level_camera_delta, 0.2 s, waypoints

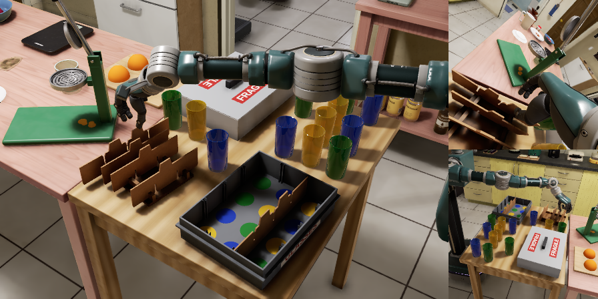R -227 717 995, -6 100 5, -75 -8 66, 30, tips 15 24 124, 24 69 125, 6 69 125, -10 40 66, -22 39 59. Camera 832, 0 63 77, 100 0 0

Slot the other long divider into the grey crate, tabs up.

R504501501500502500496t500504500i500497500m501495500l500499499
